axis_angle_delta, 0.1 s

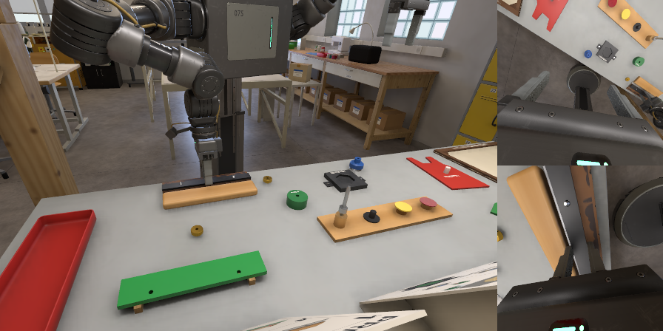R 371 -322 30, 15 -5 -99, -94 31 -16, 27. L 546 185 385, 0 0 -100, 0 -100 0, 110. Camera 930 -590 414, -70 52 -49, 58 81 3

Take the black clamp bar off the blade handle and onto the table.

right position: 0.1 -0.1 1.2; rotation: 0.48 0.88 -0.02 0.1; gripper: 1.8
left position: 0.0 0.0 0.0; rotation: 0.06 0.01 1.00 0.1
